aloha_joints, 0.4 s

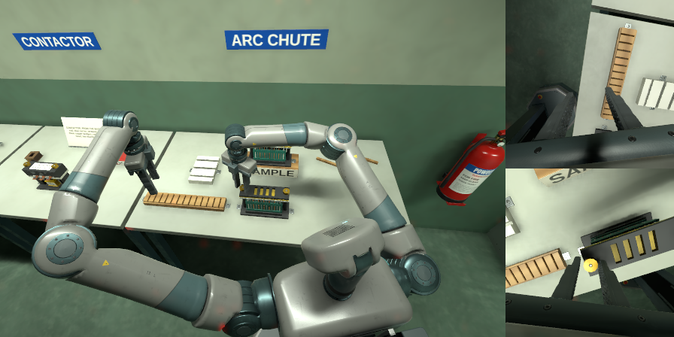R joints 114 -7 -88 77 -67 94 -49, 520 178 149, 0 0 -100, -72 -69 0, 35. L joints -17 128 34 89 126 -101 -70, 498 483 278, 0 0 -100, 100 0 0, 60. Torso joints 565. Base. Camera -109 203 923, 68 -8 -73, -18 -98 -6
[-0.298, 2.230, 0.598, 1.562, 2.203, -1.759, -1.223, 0.47, 1.989, -0.117, -1.540, 1.340, -1.166, 1.638, -0.858, 0.28, 0.565, 0.000, 0.000, 0.000]

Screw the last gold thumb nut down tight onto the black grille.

[-0.298, 2.230, 0.598, 1.562, 2.203, -1.759, -1.224, 0.47, 1.910, -0.122, -1.430, 1.345, -1.267, 1.730, -1.833, 0.28, 0.565, 0.000, 0.000, 0.000]
